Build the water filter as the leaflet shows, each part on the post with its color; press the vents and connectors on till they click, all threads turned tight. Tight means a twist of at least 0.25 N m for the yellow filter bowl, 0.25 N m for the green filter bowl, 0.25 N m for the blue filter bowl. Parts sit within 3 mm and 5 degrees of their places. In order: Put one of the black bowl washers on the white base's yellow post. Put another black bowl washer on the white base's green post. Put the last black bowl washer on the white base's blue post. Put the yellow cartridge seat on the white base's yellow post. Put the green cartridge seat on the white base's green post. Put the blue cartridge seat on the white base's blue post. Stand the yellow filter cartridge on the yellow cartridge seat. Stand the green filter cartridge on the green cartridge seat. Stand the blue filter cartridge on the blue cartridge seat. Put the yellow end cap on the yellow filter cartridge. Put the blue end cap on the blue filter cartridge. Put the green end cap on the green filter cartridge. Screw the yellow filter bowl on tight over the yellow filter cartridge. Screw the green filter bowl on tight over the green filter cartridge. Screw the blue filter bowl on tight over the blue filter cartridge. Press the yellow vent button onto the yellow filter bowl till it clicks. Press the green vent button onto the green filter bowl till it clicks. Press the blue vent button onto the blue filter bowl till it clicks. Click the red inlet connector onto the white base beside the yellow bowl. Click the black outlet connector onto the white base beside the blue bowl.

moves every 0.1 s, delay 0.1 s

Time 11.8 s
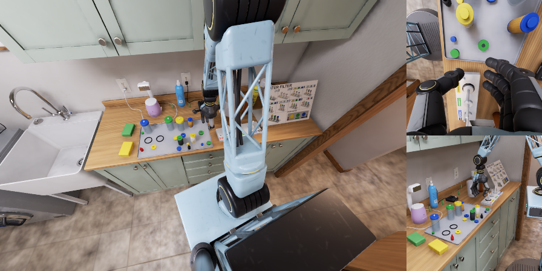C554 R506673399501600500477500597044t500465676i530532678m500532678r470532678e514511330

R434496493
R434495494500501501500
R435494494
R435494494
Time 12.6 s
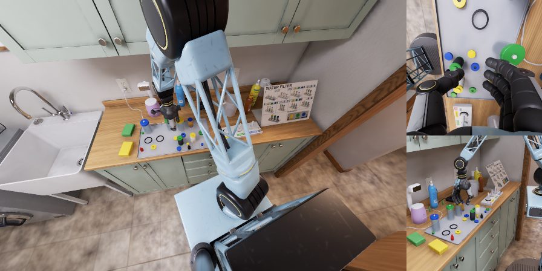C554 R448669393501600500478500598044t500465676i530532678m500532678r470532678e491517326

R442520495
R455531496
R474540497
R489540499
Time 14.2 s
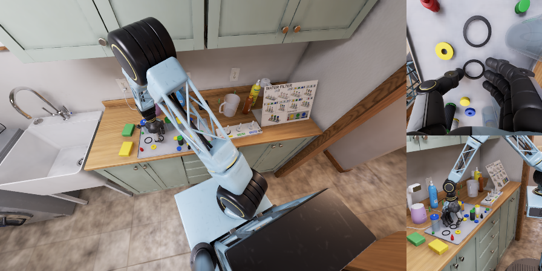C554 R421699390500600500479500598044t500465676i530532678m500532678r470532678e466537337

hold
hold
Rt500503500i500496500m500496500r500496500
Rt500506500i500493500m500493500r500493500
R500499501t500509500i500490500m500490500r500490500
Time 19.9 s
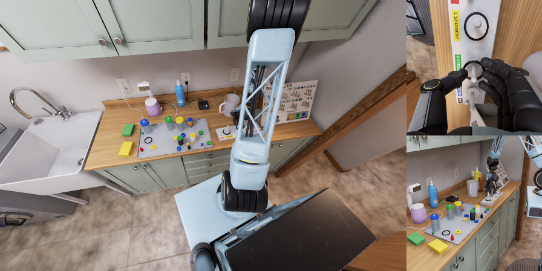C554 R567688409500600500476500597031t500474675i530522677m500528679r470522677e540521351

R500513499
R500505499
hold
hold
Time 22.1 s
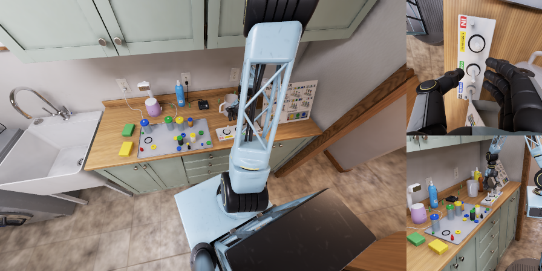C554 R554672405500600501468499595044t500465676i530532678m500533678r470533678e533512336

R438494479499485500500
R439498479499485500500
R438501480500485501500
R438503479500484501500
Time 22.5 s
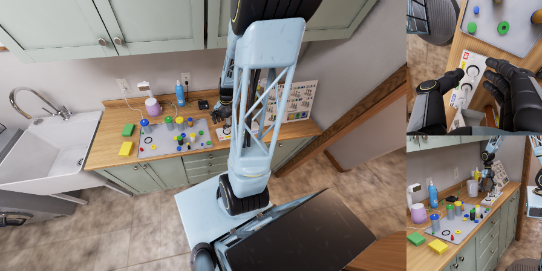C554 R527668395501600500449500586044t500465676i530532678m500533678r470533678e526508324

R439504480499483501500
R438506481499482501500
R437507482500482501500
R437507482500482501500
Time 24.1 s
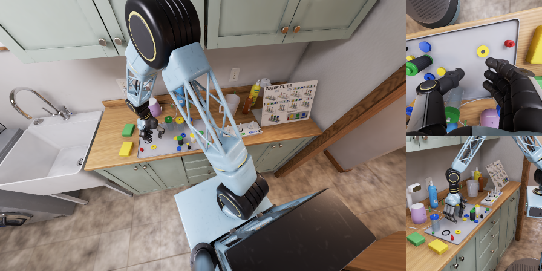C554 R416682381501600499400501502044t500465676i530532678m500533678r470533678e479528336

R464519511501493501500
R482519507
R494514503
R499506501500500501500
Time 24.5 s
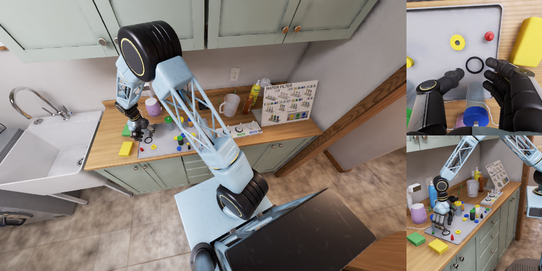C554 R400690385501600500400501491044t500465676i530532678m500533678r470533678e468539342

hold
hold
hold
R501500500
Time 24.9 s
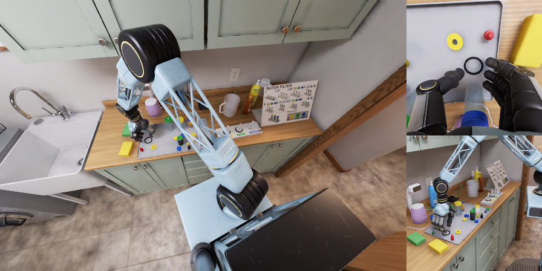C554 R399692386500600500400500491044t500465676i530532678m500533678r470533678e467540343

hold
R501500500
R501500500
hold
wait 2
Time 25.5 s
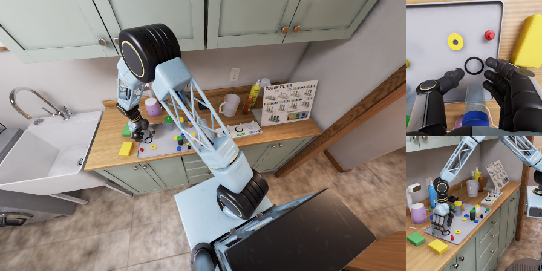C554 R400692386500600500400500491044t500465676i530532678m500533678r470533678e467540343

R500509500
R500517500
R499518500
R500512500
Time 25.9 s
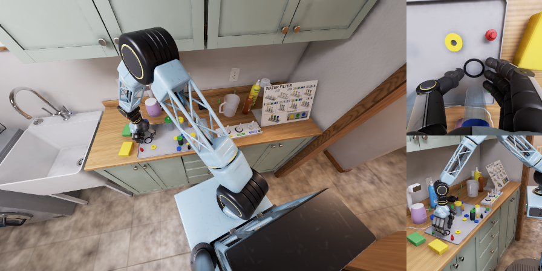C554 R400697386500600500400500491044t500465676i530532678m500533678r470533678e466542344

hold
R500501500
hold
hold
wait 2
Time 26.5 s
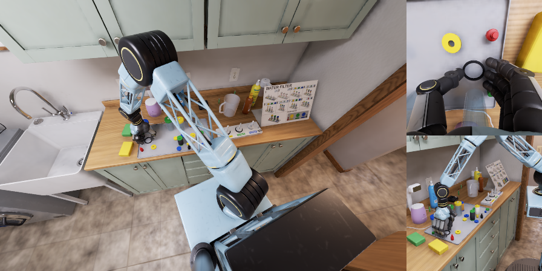C554 R400699386500600500400500491044t500465676i530532678m500533678r470533678e465544345

hold
hold
R500499500
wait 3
Rt500503500i500496500m500497500r500496500
Rt500507500i500493500m500493500r500493500
Rt500510500i500490500m500490500r500490500
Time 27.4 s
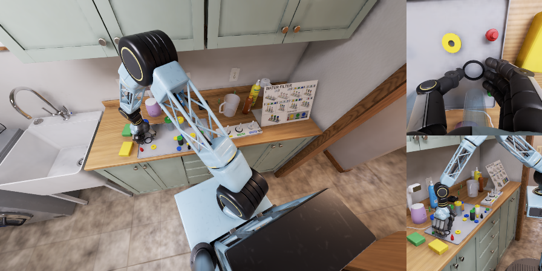C554 R400699386500600500400500491042t500466676i530531678m500531678r470531678e465544345

Rt500512500i500489500m500489500r500489500
Rt500502500i500498500m500499500r500498500
Rt500504498i500499499m500498499r500499499
Rt500506497i500500499m500496498r500500499
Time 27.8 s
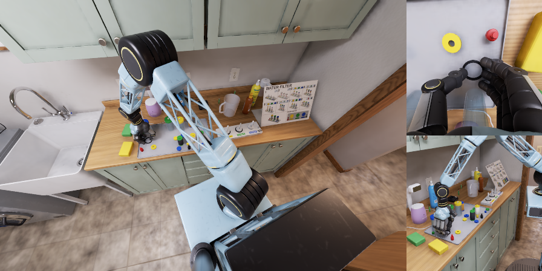C554 R400699386500600500400500491030t500473676i530522678m500527679r470522678e465544345

hold
hold
R500499500
R500498500
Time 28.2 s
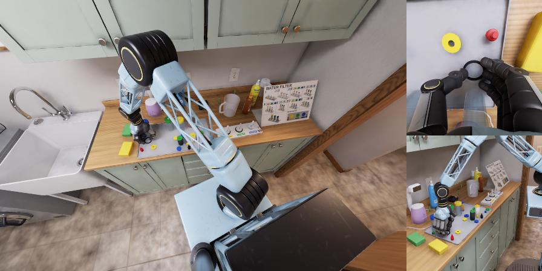C554 R400699386500600500400500491031t500474675i530522677m500528679r470522677e465544345

R500497500
R502493500
R504487499
R513479495500502500500
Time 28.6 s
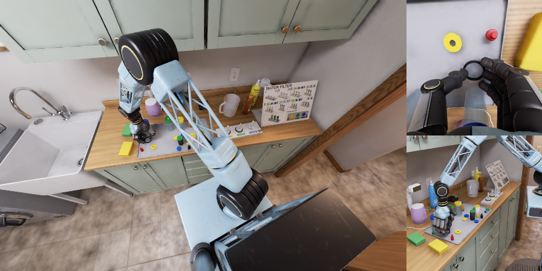C554 R400697386500600500400500491031t500475675i530522677m500528679r470522677e466543344

R527471489500506500500
R541466485500509500500
R551466484500510500500
R558472489500511500500
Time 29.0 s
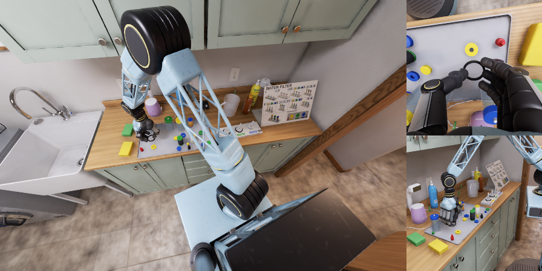C554 R413684381500600501400500501031t500475675i530522677m500528679r470522677e475531338

R562479496499512499500
R565484503499513499500
R565487507499514499500
R566489508499515499500
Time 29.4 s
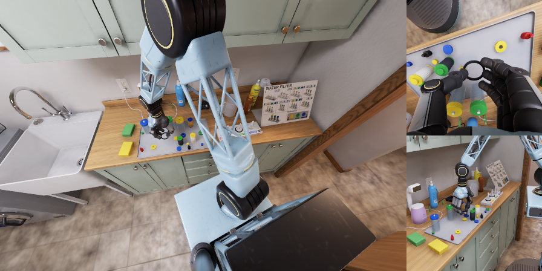C554 R441675380499600501402499519031t500475675i530522677m500528679r470522677e492518330

R566491510499515499500
R565492512500515499500
R565493513500515499500
R565494513499516499500
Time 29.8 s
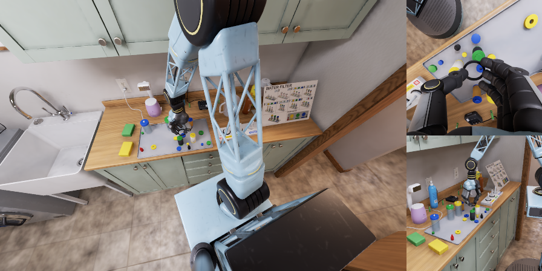C554 R469671385499600500409499541031t500475675i530522677m500528679r470522677e507511326

R565494514500516499500
R564495514500516499500
R564495514500516499500
R564496515500516499500
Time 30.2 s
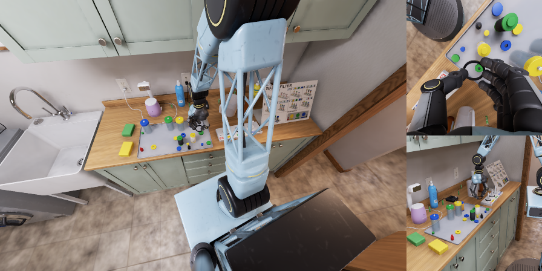C554 R497669391499600500422500562031t500475675i530522677m500528679r470522677e518508324

R564496516500516499500
R564496516500515499500
R564496516500515499500e513502507
R564497515500515499500
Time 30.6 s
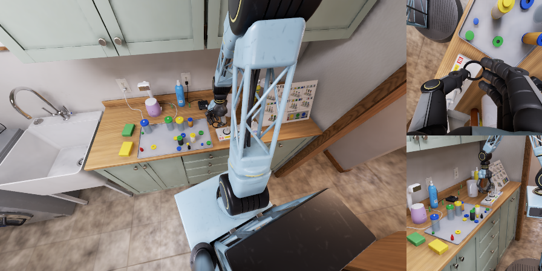C554 R525667398499600500439500579031t500475675i530522677m500528679r470522677e526508325

R564498515500514499500
R565499516500513499500
R564500516500513499500
R563501515500513499500
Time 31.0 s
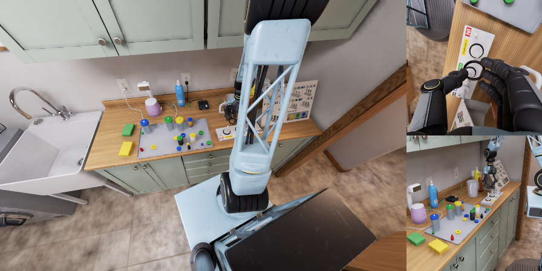C554 R554666405499600500457500590031t500475675i530522677m500528679r470522677e533510331

R564502515501512499500
R561505514501510500500
R556509513500508500500
R542513510500506499500
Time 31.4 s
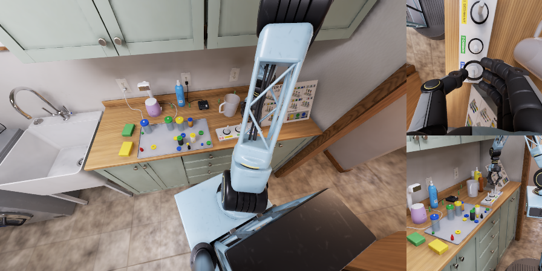C554 R581668412499600500473500596031t500475675i530522677m500528679r470522677e543515340

R523517506
R508514502
R501507500
hold
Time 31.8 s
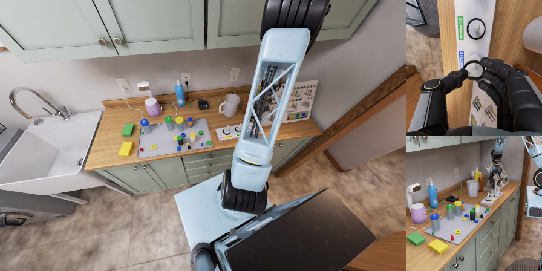C554 R590674414500600500476500597031t500475675i530522677m500528679r470522677e549520348

hold
hold
hold
R500503500
R500506500
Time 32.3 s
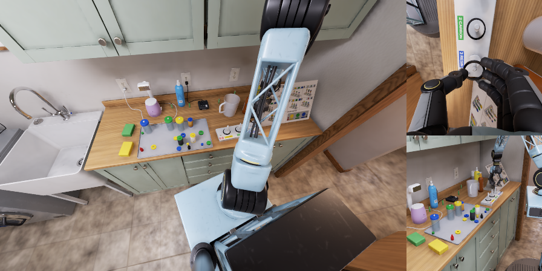C554 R590674414500600500476500597031t500475675i530522677m500528679r470522677e548520348

R500508500
R500508500
R500512500
R500518501
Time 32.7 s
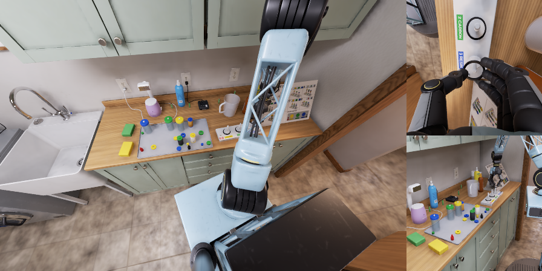C554 R590677414500600500476500597031t500475675i530522677m500528679r470522677e549521350

R500526501
R500530501
R500527500
R500519499
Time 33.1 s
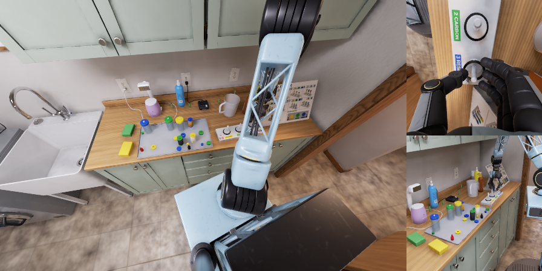C554 R590688415500600500476500597031t500475675i530522677m500528679r470522677e552527357

R499509499
hold
hold
R500500500t500504499
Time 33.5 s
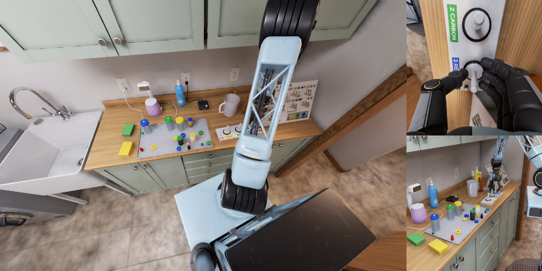C554 R590693415500600500476500597031t500475675i530522677m500528679r470522677e553529360

Rt500494503i500514504m500504501r500514504
Rt500472508i500547505m500520504r500547505
Rt500450506i500578495m500546503r500577494
Rt500445500i500583478m500550500r500583478
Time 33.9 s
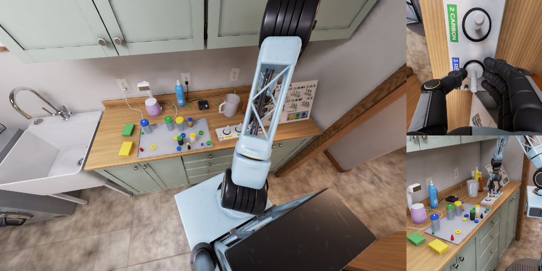C554 R590693415500600500476500597042t500468678i530537682m500533680r470538682e553529360

Rt500457495i500558474m500538496r500559475
Rt500473493i500529481m500523495r500526485
Ri500513490r500511491
Ri500505497
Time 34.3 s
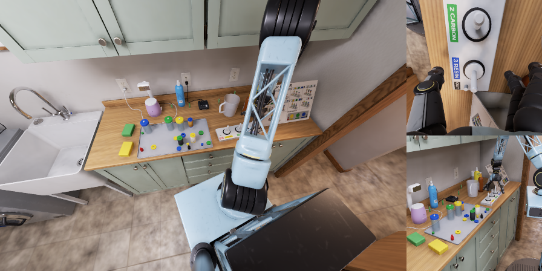C554 R590693415500600500476500597147t500414679i530619661m500585680r470620661e553529360

R499498500t500498498i500502498m500500499
R497489499t500503499m500495499
R491479495t500507500m500492500e486487486
R476473487500502500500t500509500m500490500
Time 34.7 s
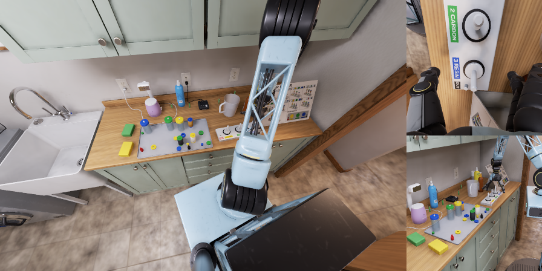C554 R589691414500600500476500597152t500410676i530622660m500587678r470624657e552528358

R460472480500504500500t500510500m500490500
R450475476500505500500t500509500m500490500
R447480474499505500500t500508499m500490499
R445484473499505500500t500506500m500489500
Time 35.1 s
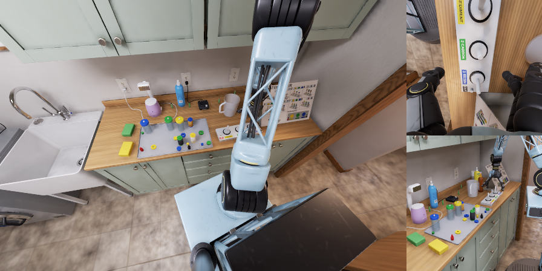C554 R574679407500600501481499598130t500422676i530619662m500574678r470624657e541518346

R444486473499506500500t500506500m500489500
R444488472499506500500t500507500m500489500
R443489474500506501500t500508500m500489500
R443491476500506501500t500508499m500488500
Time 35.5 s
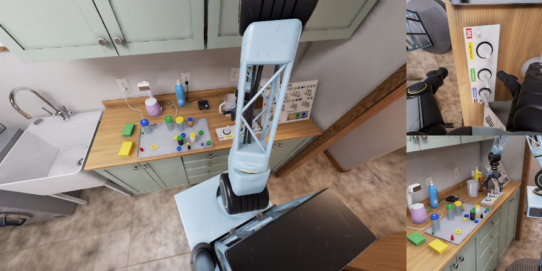C554 R550673394501600500490500599109t500429676i530619662m500561678r470624657e529510330

R444492478499507501500t500509500m500488500
R443493480499507501500t500509499m500488494
R443494482499507500500t500509500m500489489
R441495483500507500500t500509500m500489485
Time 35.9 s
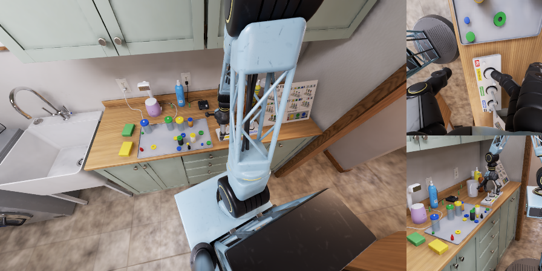C554 R525669384500600500500500600085t500438676i530619662m500546677r470624657e522506317

R439496485500507501500t500510500m500490487
R438497487500507501500t500510498m500496492
R438499489499507501500t500510493m500497497
R436500491499507501500t500511488m500497499
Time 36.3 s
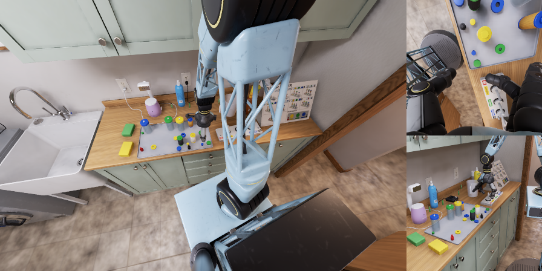C554 R499667377501600501511499599062t500448676i530619662m500533661r470624657e515505311

R436501493500507501500t500511485m500497500
R437502495500507501500t500510488
R437503497500507502500t500506497m500498500
R437505499500507502500t500499504i500503497m500495499r500496504
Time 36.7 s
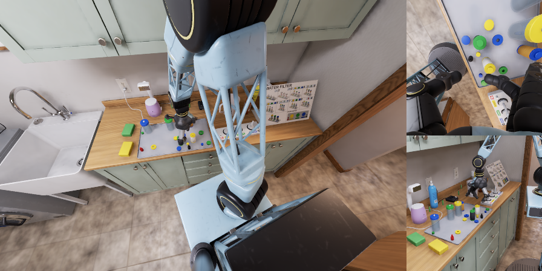C554 R471668373501600500522500598044t500463661i530619662m500531660r470624657e503507311

R437506499500507501500t500496502i500505495m500501500r500501500
R437509499500506501500t500500497m500501500
R437513499500505501500t500504496e459518504
R440519499500505501500t500500499m500499500
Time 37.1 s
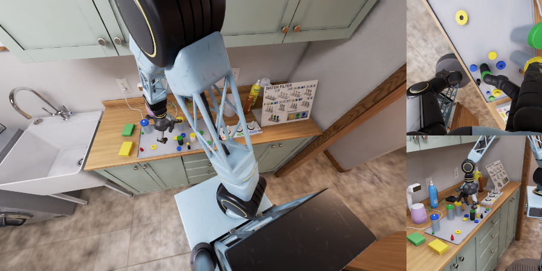C554 R443671372501600500532500595043t500463661i530618662m500530660r470624658e488513313

R443525499501505501500t500501500i500504496m500496499r500499501
R453534500501504501500t500500499i500506495m500501500r500501499
R464542500500503501500t500499499m500501500
R480541501t500501499i500505496m500499500r500500499
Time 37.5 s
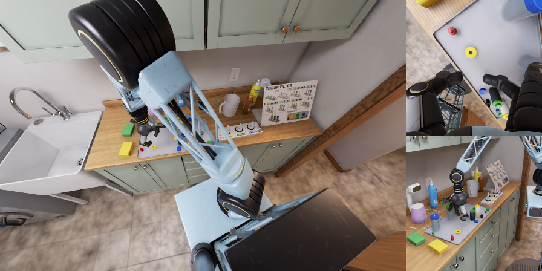C554 R419682371501600500539499592040t500465659i530619662m500528659r470623659e468525316

R493533502i500503497m500501501r500502498
R501518501t500499500
R502506500t500502500r500503497
Rr500505496
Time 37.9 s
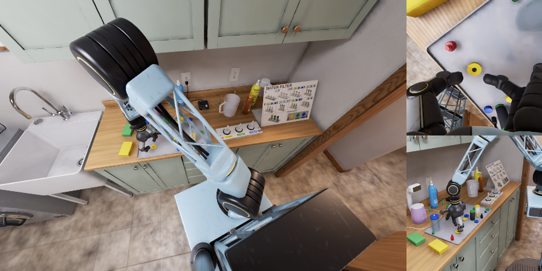C554 R413696371501600500540500592041t500465658i530624658m500529660r470621660e459534320

R501500501m500501500
hold
R501508501
R502517500
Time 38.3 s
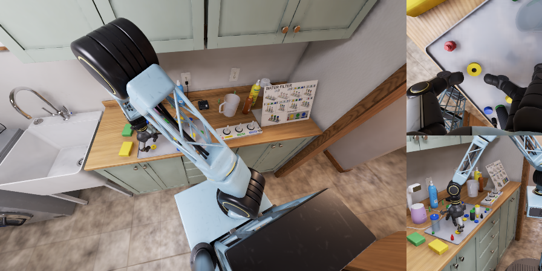C554 R413696371500600500540500592040t500467658i530625657m500530660r470623658e459534321

R502519501r500502498
R501514501
R501508500
hold
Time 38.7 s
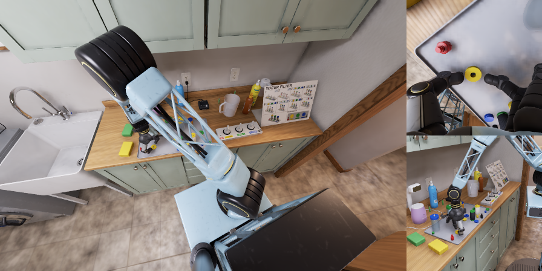C554 R413703372500600500540500592041t500467658i530625657m500530660r470623658e456538324

R500500499
hold
Rt500502500m500499500r500502498
Rt500505500m500495500
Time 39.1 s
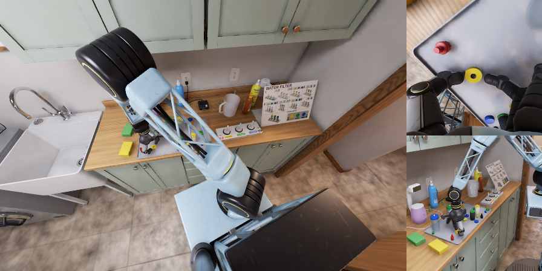C554 R413704371500600500540500592041t500467658i530625657m500530660r470623659e456538324

Rt500509500m500492500
R500500499t500511500m500489500
Rt500510500m500489500
Rt500498499m500498499r500502498
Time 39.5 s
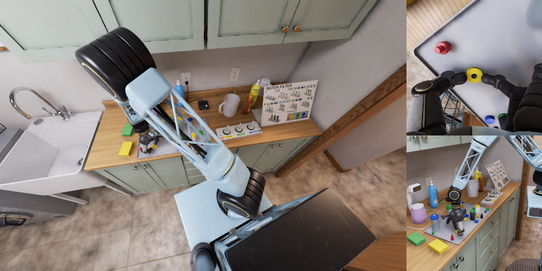C554 R413704371500600500540500592028t500474659i530625657m500525661r470622659e456538324

Rt500499497i500496504m500495496r500499500
R500501500i500493506r500498502
R500499500t500503498i500493506m500494498r500498502
R500498500t500505499i500495504r500499501
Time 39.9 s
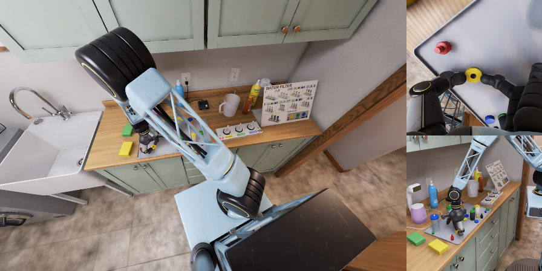C554 R413704371500600500540500592028t500472658i530620661m500523659r470618663e456538324

R500497500i500494505m500494498r500497502
R501491500t500505498i500493505m500492497r500496503
R502484500t500506497m500491496r500496503
R509472499500499500500i500496503m500490496r500494504
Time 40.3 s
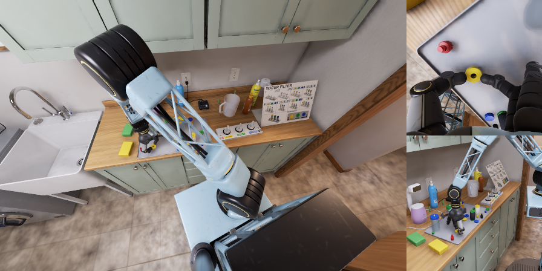C554 R414701371500600500540500592027t500473658i530613667m500523660r470615665e457537323

R519462497500497500500t500507497i500494504r500493505
R533459494500495500500i500494504m500489496r500493505
R546463492500494500500i500497502r500493504
R553470494500493500500i500497502m500489495r500497502
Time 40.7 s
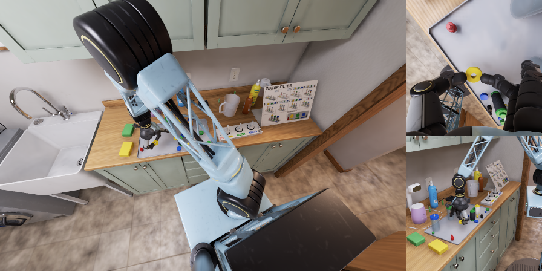C554 R424685369500600500535500594027t500473658i530607671m500523661r470608670e468526318

R557476497500492499500
R560482503499491499500i500498501r500497501
R561487508499491499500r500498501
R561490513499491499500
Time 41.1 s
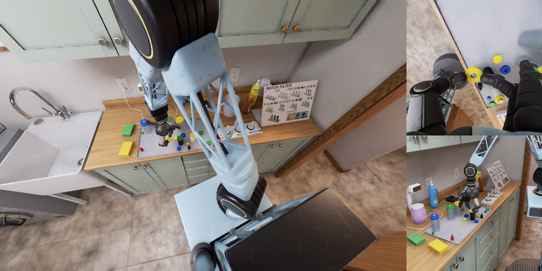C554 R449675370499600500523500597027t500473658i530604672m500523661r470603673e488514314

R560492515500491499500i500498501r500496502
R560493518500491499500r500497502
R560495519500490499500
R559496521500490499500i500498501r500498501
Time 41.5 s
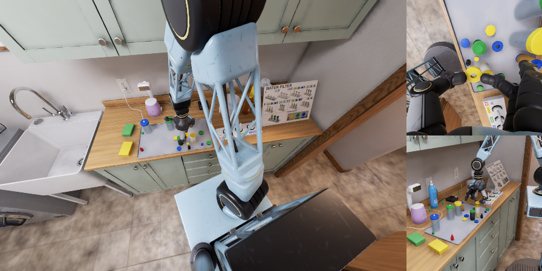C554 R476672377499600500509500600027t500473658i530603673m500523661r470601674e503509316

R559497521500491499500i500498501r500500499
R558497522500491499500
R558497523500491499500i500498501r500499500
R558498523500491499500i500498501r500496502
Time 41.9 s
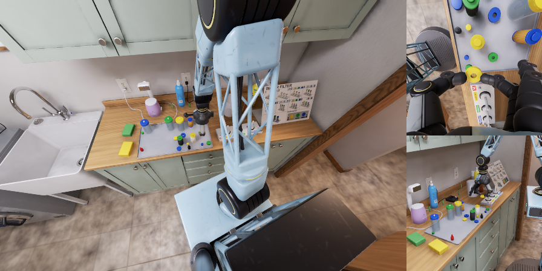C554 R501670386499600500494500600027t500473658i530601674m500523661r470600674e514508320

R558500523500492499500
R558501523500493499500
R558503522500493499500i500498500r500497501
R552506520500494499500
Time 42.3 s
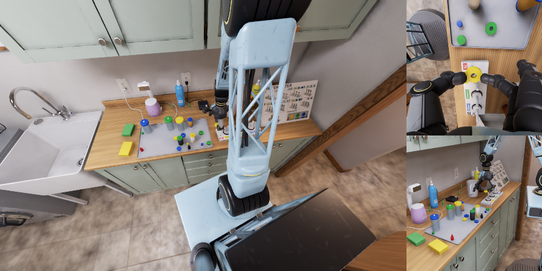C554 R527670397499600500482500598027t500473658i530600675m500523661r470596676e524509326

R544509517500496499500i500498501
R528513511500497499500i500497501
R513515505501499499500
R503511501e496505509
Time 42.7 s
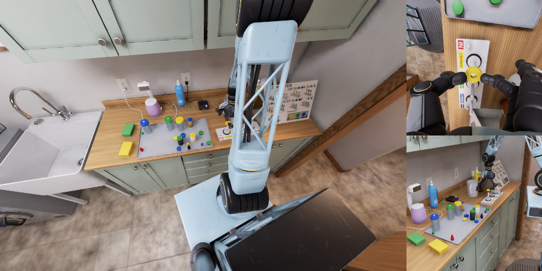C554 R543675403499600499476501597027t500473658i530596676m500523661r470594676e530512336

hold
hold
hold
R501503500
